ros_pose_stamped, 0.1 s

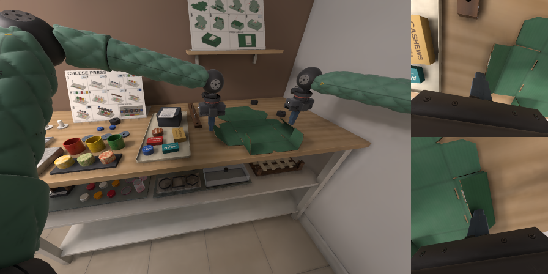R 845 -289 902, 0 0 -100, 34 -94 0, 0. L 704 103 903, 0 1 -100, 34 -94 -1, 0. Base. Camera 150 15 1237, 81 17 -57, 20 -98 0
right_pose: {position: {x: 0.8453, y: -0.2895, z: 0.9017}, orientation: {x: 0.985, y: 0.174, z: 0.001, w: 0.001}}
right_gripper: {position: 0.0000}
left_pose: {position: {x: 0.7041, y: 0.1032, z: 0.9027}, orientation: {x: -0.985, y: -0.172, z: 0.000, w: 0.005}}
left_gripper: {position: 0.0000}
base: {forward: 0.0000, left: 0.0000, turn_left: 0.000}

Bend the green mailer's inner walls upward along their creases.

right_pose: {position: {x: 0.8584, y: -0.3304, z: 0.8922}, orientation: {x: 0.985, y: 0.173, z: 0.001, w: -0.001}}
left_pose: {position: {x: 0.6877, y: 0.1463, z: 0.8926}, orientation: {x: -0.985, y: -0.173, z: -0.001, w: 0.001}}
